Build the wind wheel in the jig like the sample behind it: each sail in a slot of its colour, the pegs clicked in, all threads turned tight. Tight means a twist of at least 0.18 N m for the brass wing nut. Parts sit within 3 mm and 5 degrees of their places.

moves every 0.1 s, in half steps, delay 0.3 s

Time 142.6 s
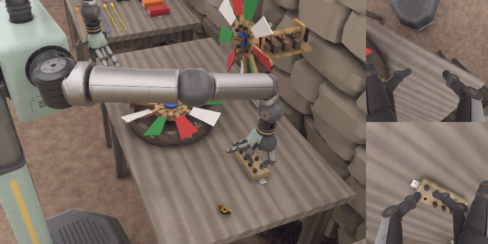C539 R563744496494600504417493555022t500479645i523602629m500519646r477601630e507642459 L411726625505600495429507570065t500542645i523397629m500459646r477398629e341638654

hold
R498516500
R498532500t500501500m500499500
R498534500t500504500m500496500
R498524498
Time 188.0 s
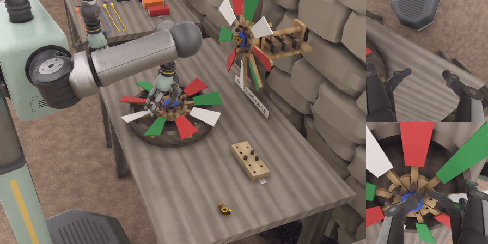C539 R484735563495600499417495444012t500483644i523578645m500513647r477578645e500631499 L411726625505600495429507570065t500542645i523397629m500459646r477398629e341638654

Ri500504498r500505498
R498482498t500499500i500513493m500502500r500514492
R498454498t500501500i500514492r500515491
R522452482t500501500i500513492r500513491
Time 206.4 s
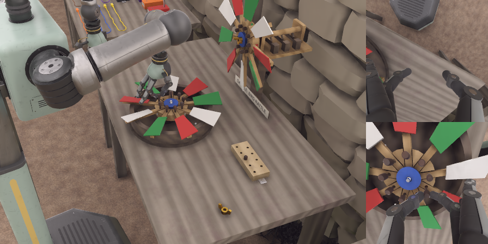C539 R475732577495600497412494454008t500486645i523584643m500512646r477578645e493629513 L411726625505600495429507570065t500542645i523397629m500459646r477398629e341638654

R498504498
hold
hold
hold
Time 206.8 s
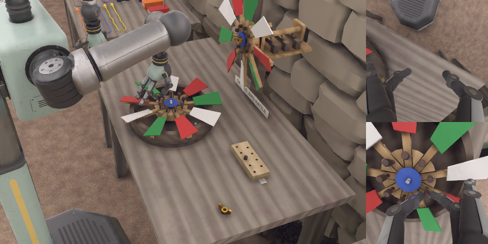C539 R476734577495600496412494454008t500486645i523584643m500512646r477578645e492630514 L411726625505600495429507570065t500542645i523397629m500459646r477398629e341638654

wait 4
R498504496502502500500
R498508496
R498508498502500500500
R500504498
R500502498
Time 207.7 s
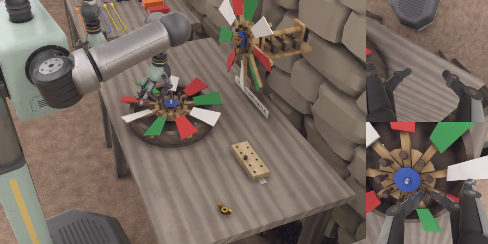C539 R475735577495600497411494454008t500486645i523584643m500512646r477578645e493631514 L411726625505600495429507570065t500542645i523397629m500459646r477398629e341638654

Rt500507498i500504498m500491497
Rt500502499i500501499m500497499
R500498496t500499500i500499500m500501500
hold
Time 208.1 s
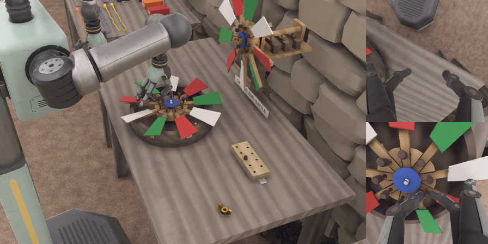C539 R475736578495600497411494454009t500486644i523584643m500513646r477578645e493632514 L411726625505600495429507570065t500542645i523397629m500459646r477398629e341638654

Rt500499500i500497502
R498498498t500499500i500499501m500500499
Rt500497500i500501500m500502500r500504498
R498494498t500497500i500504498m500503500
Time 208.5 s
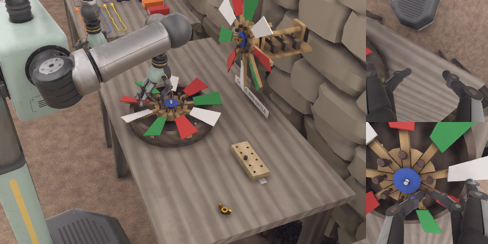C539 R475736577495600497411494454012t500485645i523583643m500514646r477578645e493632513 L411726625505600495429507570065t500542645i523397629m500459646r477398629e341638654

R500476496i500505497m500502500r500505498
R504458492502502502500i500508495r500511494
R527448475502508502500i500512491r500514492
R555452451500514500500t500498500i500509494m500502500r500513491e519466446
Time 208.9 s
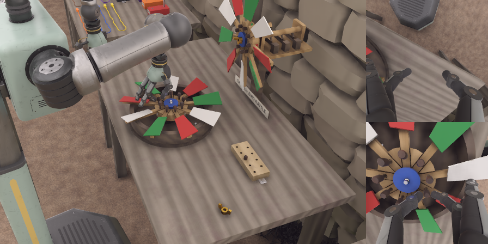C539 R475734577495600497411494454017t500482645i523586642m500517646r477582643e493631513 L411726625505600495429507570065t500542645i523397629m500459646r477398629e341638654

R577476434500520500500t500497500m500503500r500510492
R590502424500524500500t500498500i500508493r500504497
R594518420498524500500r500508493
R596522420498524500500i500506495r500507494
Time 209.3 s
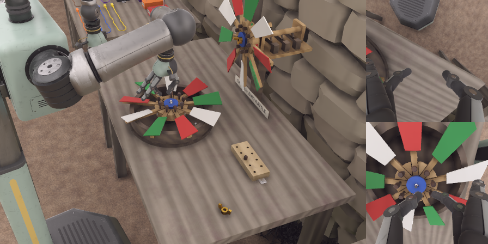C539 R486725569494600499407494463020t500480645i523595636m500518646r477596635e498625501 L411726625505600495429507570065t500542645i523397629m500459646r477398629e341638654

R592522422500524500500r500503497
R594522420500526500500r500501499e515512436
R594522418500526500500
R592520422500524500500
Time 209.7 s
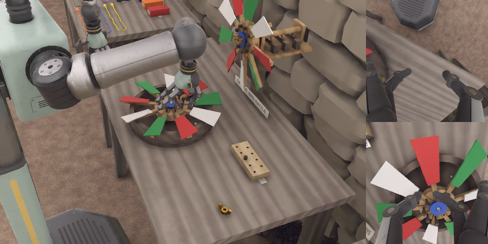C539 R506730552493600499402493481022t500479645i523603629m500520646r477602629e504628485 L411726625505600495429507570065t500542645i523397629m500459646r477398629e341638654

R594522420500524500500
R594522422500524498500
R592522422500524498500
R592522422500524500500e502516486
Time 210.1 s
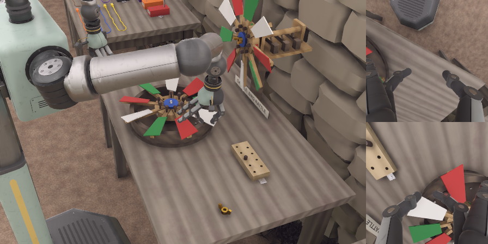C539 R525734537493600500400493497022t500479645i523603629m500520646r477603629e505631475 L411726625505600495429507570065t500542645i523397629m500459646r477398629e341638654

R588520426500524500500e504528492
R579520434498522498500e504536502
R555524449498516498500e504532506
R531520471500508500500
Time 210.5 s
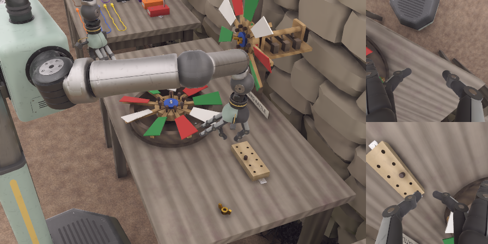C539 R548740519493600502402492518022t500479645i523603629m500520646r477603629e507636467 L411726625505600495429507570065t500542645i523397629m500459646r477398629e341638654

R512512486
hold
R498498500500500498500
hold
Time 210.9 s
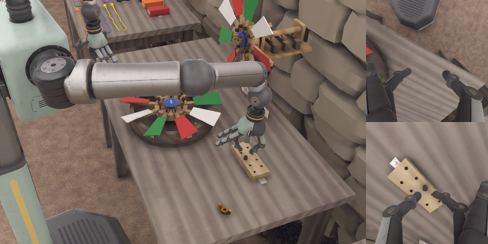C539 R556744511492600502404492526022t500479645i523603629m500520646r477603629e507642468 L411726625505600495429507570065t500542645i523397629m500459646r477398629e341638654

R498500500
R498516500
R498532500t500502500m500499500
R498532500t500505500m500496500
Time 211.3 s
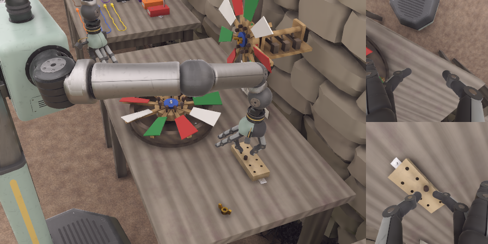C539 R556744511493600502404493526022t500479645i523603629m500520646r477603629e507642468 L411726625505600495429507570065t500542645i523397629m500459646r477398629e341638654

R498524498
R498512498t500505500m500496500
Rt500505500m500496500
Rt500505500m500496500
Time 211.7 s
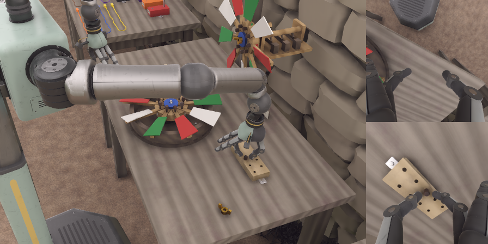C539 R556750512493600502404493526018t500482645i523603629m500518646r477603629e507645469 L411726625505600495429507570065t500542645i523397629m500459646r477398629e341638654

Rt500502500m500499500
Rt500502499i500499501m500496499r500499501
Rt500505497i500497503m500491496r500496504
Rt500508497i500493506m500487495r500494505
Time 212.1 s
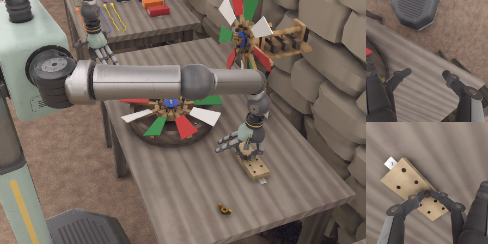C539 R557751512493600502404493526011t500486645i523603629m500515647r477603629e507646469 L411726625505600495429507570065t500542645i523397629m500459646r477398629e341638654

Ri500492506r500493506
R498496498i500493506r500492506
R498482498i500494505r500494504
R498464498i500493504
R498448498i500495503r500495503
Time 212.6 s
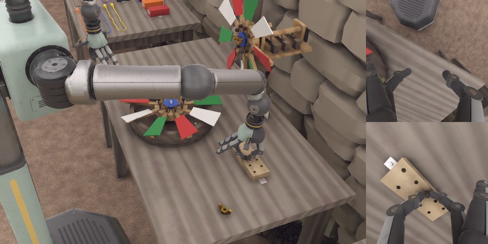C539 R556751512493600502404493526009t500487645i523595635m500513646r477595636e507646469 L411726625505600495429507570065t500542645i523397629m500459646r477398629e341638654

R492442504r500494503
R461448533
R427458567498502500500r500495503
R410466582r500494503
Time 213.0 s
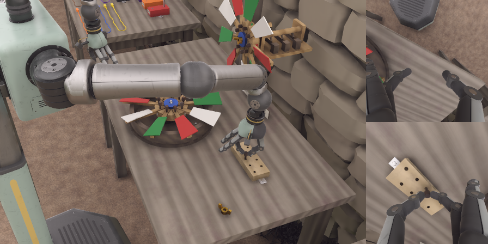C539 R556743512493600502404493526009t500487645i523585642m500513646r477588640e507640467 L411726625505600495429507570065t500542645i523397629m500459646r477398629e341638654

R406468588500502500500e497480526
R408470586
R406470586
R406470584500502500500
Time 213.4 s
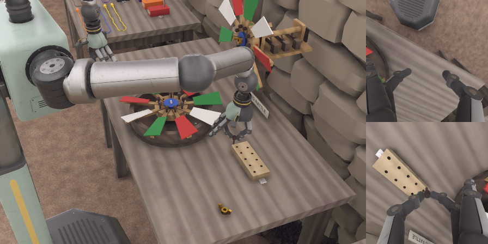C539 R544735524494600502404493526009t500487645i523584643m500513646r477582643e507636467 L411726625505600495429507570065t500542645i523397629m500459646r477398629e341638654

R406472586e489472566
R408472586e485468572
R406470586e482480576
R406470586e476478580
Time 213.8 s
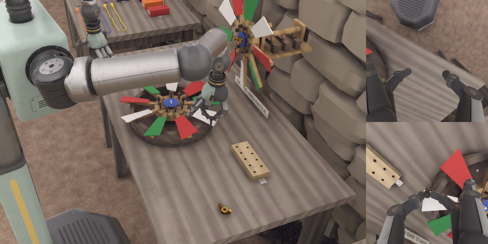C539 R521728545494600502404494528009t500487645i523584643m500513646r477579645e505631479 L411726625505600495429507570065t500542645i523397629m500459646r477398629e341638654

R408472584500502500500e468470583
R406474584e464480585
R406482584e462494585
R420514574e464516581
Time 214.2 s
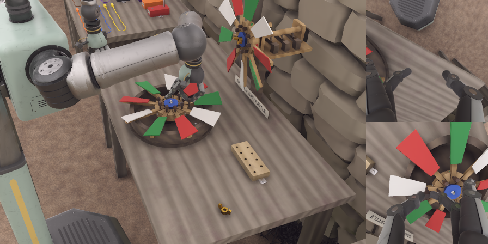C539 R501722564494600501404494528009t500487645i523584643m500513646r477579645e500625496 L411726625505600495429507570065t500542645i523397629m500459646r477398629e341638654

R439548557500502500500
R463560531
R486550510
R498528498
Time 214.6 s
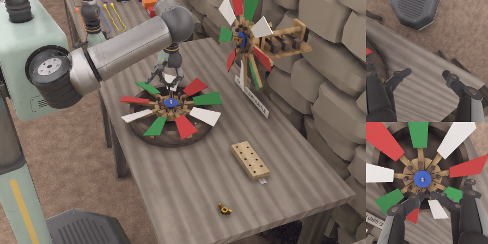C539 R482723582495600501404495529009t500487645i523584643m500513646r477579645e492627513 L410726625505600495429507570065t500542645i523397629m500459646r477398629e341638654

hold
hold
hold
R500500496
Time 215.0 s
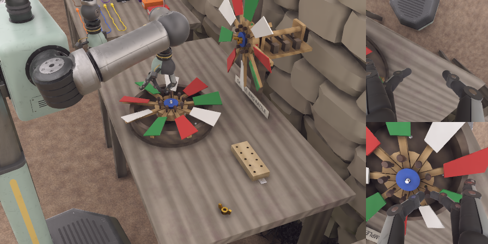C539 R479732585495600501405495530009t500487645i523584643m500513646r477579645e492632516 L411726625505600495429507570065t500542645i523397629m500459646r477398629e341638654

R502502496502500502500
R502506496
R500506496
R498506496
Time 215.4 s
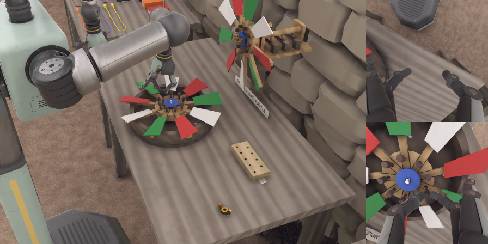C539 R479732585494600501405494530009t500487645i523584643m500513646r477579645e492632515 L411726625505600495429507570065t500542645i523397629m500459646r477398629e341638654

R498506498
hold
hold
hold
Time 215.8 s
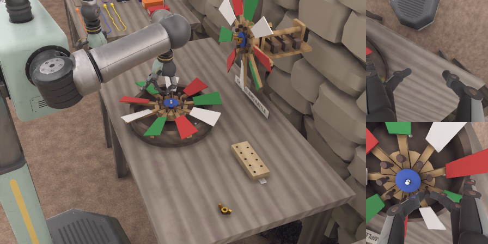C539 R480733585494600502405493530009t500487645i523584643m500513646r477579645e492633515 L411726625505600495429507570065t500542645i523397629m500459646r477398629e341638654

R498502496502500498500
R498506496
R498506498502500498500
R500506498
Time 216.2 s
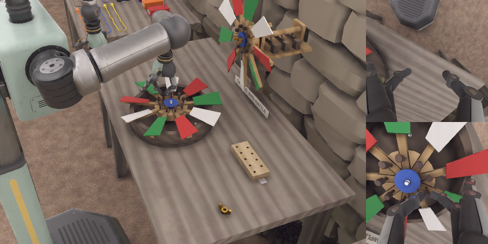C539 R480734585494600502405494530009t500487645i523584643m500513646r477579645e492634515 L411726625505600495429507570065t500542645i523397629m500459646r477398629e341638654

hold
Rt500506498i500504497m500491497r500499500
R498498498t500502499i500501499m500497499
Rt500499500i500501500m500501500r500501500
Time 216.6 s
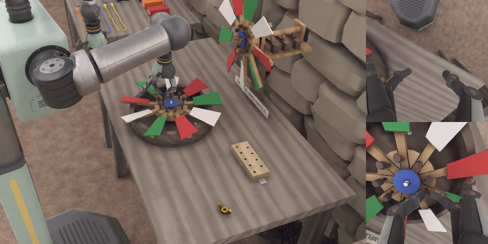C539 R480736585495600503405494529009t500487645i523584643m500513646r477579645e493635515 L411726625505600495429507570065t500542645i523397629m500459646r477398629e341638654

Rr500501500
R500498496t500499500
Rt500499500m500501500
Rt500496500i500504498m500502500r500504498
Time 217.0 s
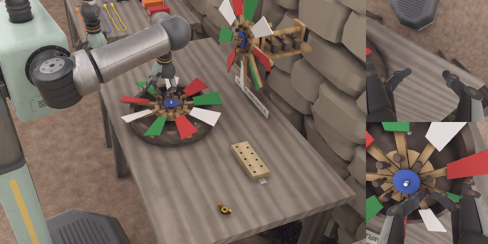C539 R479735585495600503405494529012t500486645i523583644m500515646r477579645e493635515 L411726625505600495429507570065t500542645i523397629m500459646r477398629e341638654

Rt500496500m500503500
Ri500506496m500502500r500508496
R498490498500500502500t500505500i500516487m500496500r500521486
R498476500t500505500
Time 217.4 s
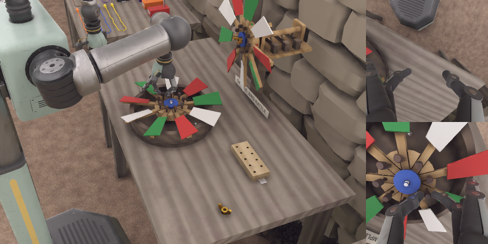C539 R480735585495600503405494529015t500484645i523586642m500517646r477581644e493634515 L411726625505600495429507570065t500542645i523397629m500459646r477398629e341638654

R498472500500500502500t500505500
Rt500505500m500495500
Rt500505500
Rt500505500m500495500
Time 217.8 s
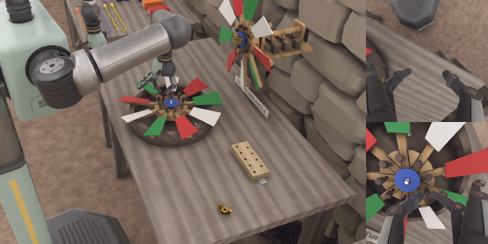C539 R479732585494600503405493529010t500486645i523596635m500514646r477600632e493633514 L411726625505600495429507570065t500542645i523397629m500459646r477398629e341638654

R500502496t500505500m500495500
R500510496t500504500m500495500
R498518496t500501500m500499500
R498528498t500509496i500504497m500486494r500499501
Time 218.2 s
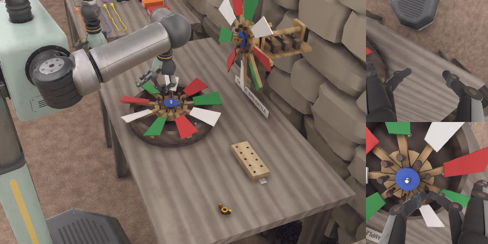C539 R479732585494600502405493529000t500492645i523598633m500509647r477602630e493633514 L411726625505600495429507570065t500542645i523397629m500459646r477398629e341638654

R498538498t500521488i500501499m500469480r500496503
R500540496t500524486i500498502m500464476r500494505
R500536496i500495504r500494505
R498534496t500524485i500494505m500463475r500494505
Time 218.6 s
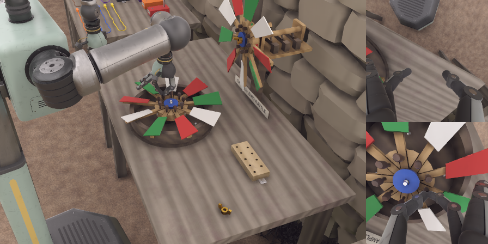C539 R479736585494600503405493530000t500494644i523599632m500507647r477601631e493636515 L410726625505600495429507570065t500542645i523397629m500459646r477398629e341638654

R498512496t500521487i500496503m500467478r500496503e496500506
R500476496t500509494i500502498m500481489r500501499
R492456484t500510495i500507494m500483491r500507494
R479462462t500512494i500506495m500479489r500502498
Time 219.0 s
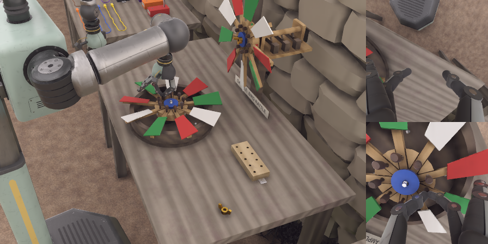C539 R479737585494600503405493530000t500494644i523594636m500507646r477595636e493636515 L410726625505600495429507570065t500542645i523397629m500459646r477398629e341638654

R473486453t500514493i500504497m500478488r500498501
R483498466i500501499r500494504
R492508482t500515492m500476486r500494504
R498518494t500516492i500499500m500475486
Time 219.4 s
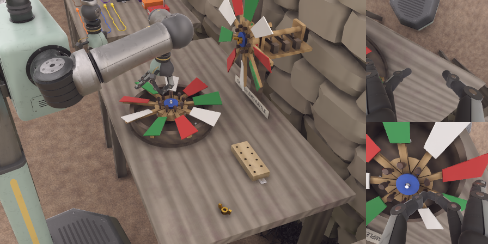C539 R477731580494600502405493529000t500494644i523595635m500506646r477597634e494632512 L411726625505600495429507570065t500542645i523397629m500459646r477398629e341638654

R500524498i500497502m500474485r500496503
R498528498t500515492i500493505m500476486r500494504
R498534498t500511495m500481491r500496503
R500540496t500507497i500496502m500488495r500499500
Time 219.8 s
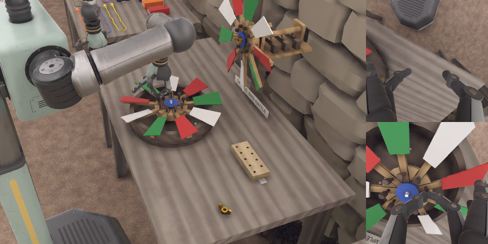C539 R475733577494600502405493529000t500495644i523595635m500506645r477591638e496633509 L411726625505600495429507570065t500542645i523397629m500459646r477398629e341638654

R500536496t500503499i500501499m500494498r500504497
Ri500504497r500507496
R498512494t500503499i500505497m500495499r500506496
R498474494t500498501i500507495m500500501r500507495e496478500
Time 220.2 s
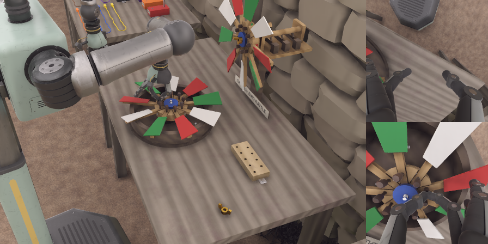C539 R475737578494600503405493530000t500494643i523589639m500506644r477588640e496636510 L410726625505600495429507570065t500542645i523397629m500459646r477398629e341638654

R500456482498484502500t500497501i500510492m500502502r500510492
R505462460500456500500m500498501
R505486452500448500500m500497501
R505500464500460500500m500499500
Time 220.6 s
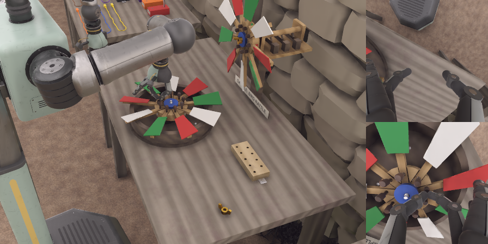C539 R476734578493600502404493528000t500492644i523595635m500508646r477596635e496634510 L411727626505600495429507570065t500542645i523397629m500459646r477398629e341638654

R504508482500478500500t500513494i500498502m500482490r500499501
R502514492t500525486i500495504m500466476r500496504
R500520496t500532479i500494505m500458464r500492506
R498528496t500525484i500494505m500464473r500493506
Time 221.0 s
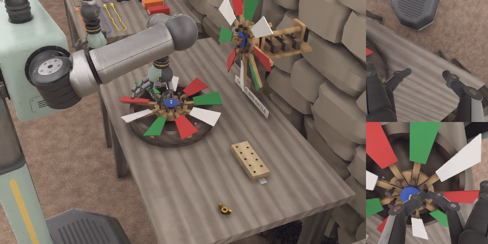C539 R477731569493600500400493497000t500491645i523602629m500506646r477603629e497628504 L411726625505600495429507570065t500542645i523397629m500459646r477398629e341638654

R498536496t500523486i500494505m500466476r500494505
R498540498t500520488i500493505m500470480r500493505
R500534498t500517491i500493504m500474484r500497502
R498534498t500513494i500496502m500480490
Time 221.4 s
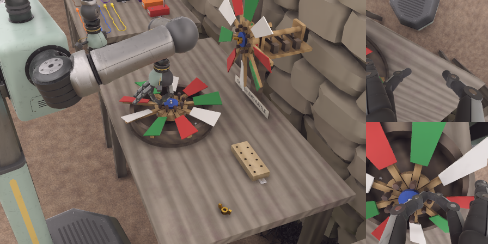C539 R477736569493600500400493495000t500494643i523596635m500505645r477596635e498630504 L410726625505600495429507570065t500542645i523397629m500459646r477398629e341638654

R498512498t500510496i500501500m500482492r500503498
R498474498t500502499i500507496m500492497r500506496e498476494
R508454490500476500500t500496502i500513490m500502503r500510491
R527462475502434500500m500498501
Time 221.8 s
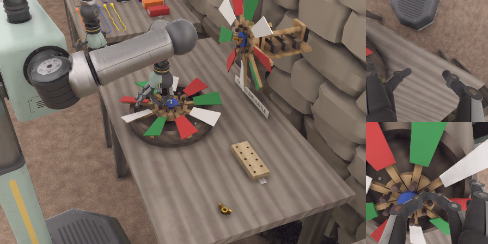C539 R477737569493600500400493495000t500494643i523590639m500505644r477592638e498632505 L410726625505600495429507570065t500542645i523397629m500459646r477398629e341638654

R531486465500422500500t500499501m500501501
R525500474500442500500t500513494i500502498m500481490r500503497
R514510488500466500500t500526485i500499501m500465475r500501500
R506516496t500532478i500495504m500457463r500497502
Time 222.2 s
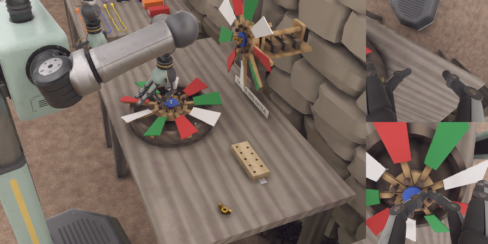C539 R482731565494600497409493459000t500490645i523599632m500507647r477598633e497624502 L410726625505600495429507570065t500542645i523397629m500459646r477398629e341638654

R500524496i500494504m500458464r500495504
R498528496t500524484i500492506m500464472r500493505
R498534496t500518488i500493504m500471480r500493505
R500540496t500515491i500493504m500476485r500493504
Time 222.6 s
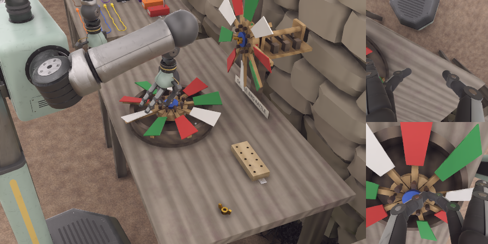C539 R484734564494600496416493446000t500494643i523594636m500505645r477595635e497625502 L411726625505600495429507570065t500542645i523397629m500459646r477398629e341638654

R500534496t500512494i500497501m500482490r500497502
Rt500508497i500498501m500487495
R500510494t500506498i500501499m500488496r500502498
R498472494t500500501i500507495m500495500r500507495e496476494
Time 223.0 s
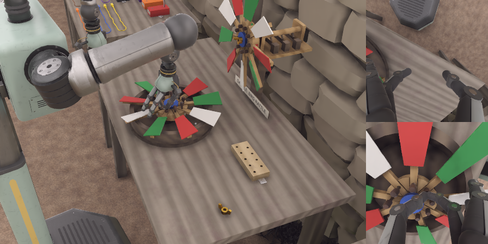C539 R483737564494600497416493446000t500494642i523586641m500506643r477587641e498627503 L410726625505600495429507570065t500542645i523397629m500459646r477398629e341638654

R512454494500524500500t500495502i500517488m500503503r500515489
R532460493502566500500m500499502
R538486491500578500500i500509493m500497501
R532502493500560500500t500511495i500500499m500483491r500501499
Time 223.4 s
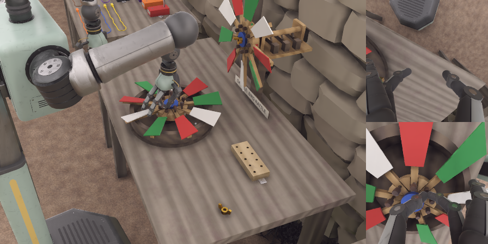C539 R485732564494600497413493452000t500492644i523594636m500507646r477595635e498624501 L411727626505600495429507570065t500542645i523397629m500459646r477398629e341638654

R518510498500532500500t500525487i500496503m500467477r500497502
R506514500500514500500t500533479i500494505m500459464r500494505
R500520500i500494505r500494505
R500528500t500525484i500494505m500465473r500492506
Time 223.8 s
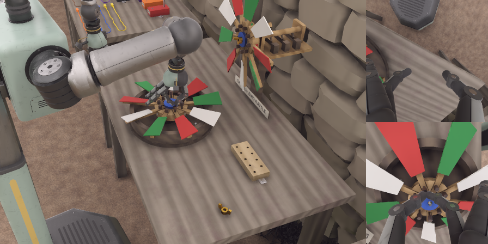C539 R492732563493600500400493494000t500492644i523600631m500503645r477599632e500628496 L411726625505600495429507570065t500542645i523397629m500459646r477398629e341638654

R502536498t500519488i500493505m500472480r500491506
R502540496t500521487i500493504m500470479
R500534496t500529480i500493504m500460466r500498501
R498532496i500493504
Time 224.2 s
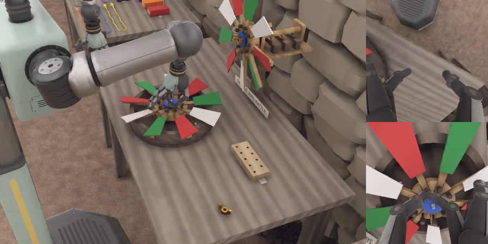C539 R492736564493600500400493496000t500493644i523594636m500504645r477591639e501630497 L410726625505600495429507570065t500542645i523397629m500459646r477398629e341638654

R498510496t500526483i500497502m500462472r500502499e498498504
R498472496t500513493i500506496m500478488r500508495
R508452504t500495502i500518487m500502503r500515488
R526460521m500499502
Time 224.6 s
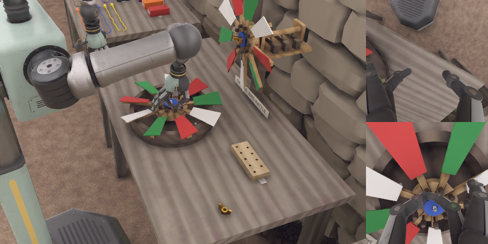C539 R492737564494600500400494496000t500494643i523585641m500504643r477587641e501632498 L410726625505600495429507570065t500542645i523397629m500459646r477398629e341638654

R528486523t500501500i500510493m500495498
R524500518t500517492i500499501m500475485r500504497
R514508510t500528483i500494505m500462470r500499500
R506516502t500531480i500492506m500459465r500496503
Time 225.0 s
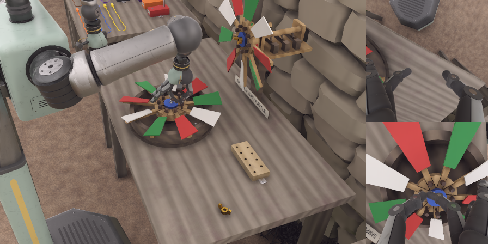C539 R496731568493600500400493495000t500490644i523602630m500505646r477597634e499628500 L411726625505600495429507570065t500542645i523397629m500459646r477398629e341638654

R500522498t500529480i500495504r500494505
R498528498t500524485i500494504m500465473r500493505
R498528498t500518489i500493505m500472481r500493504
R500518496t500515491i500495503m500476485r500493504
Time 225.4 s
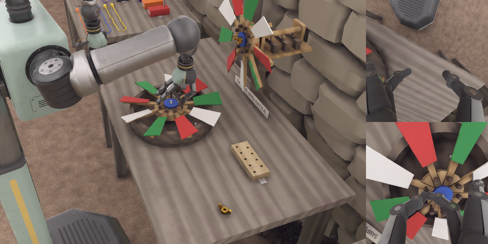C539 R499733569493600500400493495000t500494643i523592638m500504645r477595635e499629501 L411726625505600495429507570065t500542645i523397629m500459646r477398629e341638654

Rt500512494i500499500m500480489r500494504
Rt500514493i500503498m500479488r500495502
Ri500503498m500478487r500499500
R498516496t500498502i500516488m500503503r500519487
